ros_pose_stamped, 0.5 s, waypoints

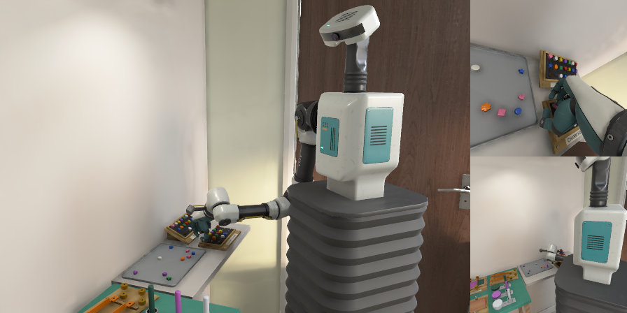R 351 -408 860, 1 -4 -100, 22 -97 4, 12, tips 18 28 106, 18 66 108, 6 44 74, -9 40 66, -22 39 60. Base. Camera 693 866 1445, -35 -92 -19, -93 36 0
pose: {position: {x: 0.3514, y: -0.4079, z: 0.8599}, orientation: {x: 0.993, y: 0.112, z: 0.002, w: 0.021}}
gripper: {position: 0.0119}
thumb: {thumb_x: 0.0175, thumb_y: 0.0281, thumb_z: 0.1062}
index: {index_x: 0.0177, index_y: 0.0659, index_z: 0.1080}
middle: {middle_x: 0.0058, middle_y: 0.0439, middle_z: 0.0742}
ring: {ring_x: -0.0095, ring_y: 0.0402, ring_z: 0.0660}
little: {little_x: -0.0216, little_y: 0.0394, little_z: 0.0595}
base: {forward: 0.0000, left: 0.0000, turn_left: 0.000}

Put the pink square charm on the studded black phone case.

pose: {position: {x: 0.4123, y: -0.3469, z: 0.8345}, orientation: {x: 0.987, y: 0.158, z: 0.002, w: 0.018}}
thumb: {thumb_x: 0.0175, thumb_y: 0.0280, thumb_z: 0.1062}
index: {index_x: 0.0177, index_y: 0.0660, index_z: 0.1079}
middle: {middle_x: 0.0057, middle_y: 0.0440, middle_z: 0.0743}
ring: {ring_x: -0.0095, ring_y: 0.0402, ring_z: 0.0659}
little: {little_x: -0.0215, little_y: 0.0395, little_z: 0.0596}
